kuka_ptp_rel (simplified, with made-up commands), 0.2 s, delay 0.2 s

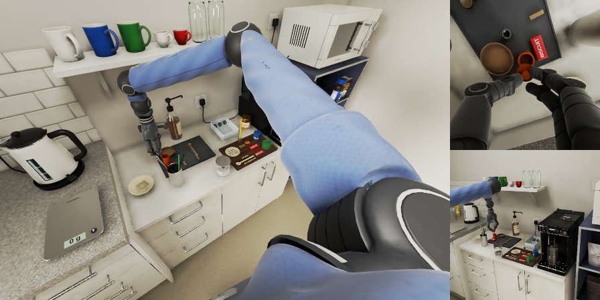R joints 100 25 -114 85 -72 10 -1, 863 -139 113, -1 -1 -100, -88 48 0, 7, tips 0 -15 176, 15 16 178, -15 12 177. Torso joints 724. Base. Head -34 44. Camera 127 -52 744, 59 -41 -69, -57 -82 0

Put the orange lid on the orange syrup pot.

PTP_REL {A1 -0.03, A2 0.34, A3 -0.04, A4 0.25, A5 0.05, A6 -0.12, A7 -0.09}
GRIP(0.0)
SET_thumb({thumb_x 0.0, thumb_y 1.5, thumb_z -0.5})
SET_index({index_x 0.0, index_y -1.0, index_z -0.4})
